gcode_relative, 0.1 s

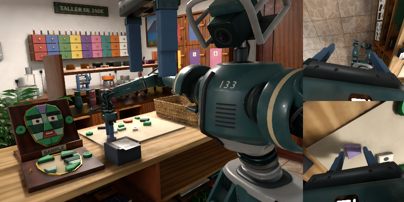R 314 -638 38, 0 0 -100, 8 -100 0, 57. L 409 252 423, 0 0 -100, 0 -100 0, 110. Base. Camera 528 572 438, -35 -92 -19, -93 36 -5

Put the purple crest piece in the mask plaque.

T1 G91 G1 X-0.1 Y0.0 Z-1.3
